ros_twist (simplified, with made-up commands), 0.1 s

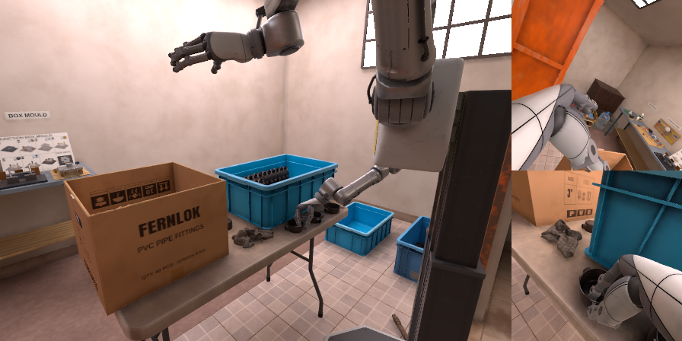R 422 -166 28, -2 37 -93, 100 7 0, 3, tips 17 38 135, 26 57 136, 7 58 135, -11 43 71. L 538 378 706, 92 -14 -37, -19 -98 -9, 104, tips 9 10 133, 25 -112 135, 7 -113 135, -11 -113 131. Base. Camera 60 908 612, 48 -84 -26, -87 -50 -1

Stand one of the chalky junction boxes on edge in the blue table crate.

right_twist: {linear: {x: 0.000, y: 0.000, z: 0.000}, angular: {x: 0.00, y: 0.00, z: 0.00}}
right_gripper: {position: 0.000}
right_thumb: {thumb_x: 0.000, thumb_y: 0.000, thumb_z: 0.000}
right_index: {index_x: -0.007, index_y: -0.017, index_z: 0.002}
right_middle: {middle_x: 0.000, middle_y: 0.024, middle_z: -0.010}
right_ring: {ring_x: 0.000, ring_y: 0.000, ring_z: 0.000}
left_twist: {linear: {x: 0.000, y: 0.000, z: 0.000}, angular: {x: 0.00, y: 0.00, z: 0.00}}
left_gripper: {position: 0.104}
left_thumb: {thumb_x: 0.000, thumb_y: 0.000, thumb_z: 0.000}
left_index: {index_x: 0.000, index_y: 0.000, index_z: 0.000}
left_middle: {middle_x: 0.000, middle_y: 0.000, middle_z: 0.000}
left_ring: {ring_x: 0.000, ring_y: 0.000, ring_z: 0.000}
cmd_vel: {linear: {x: 0.000, y: 0.000}, angular: {z: 0.00}}
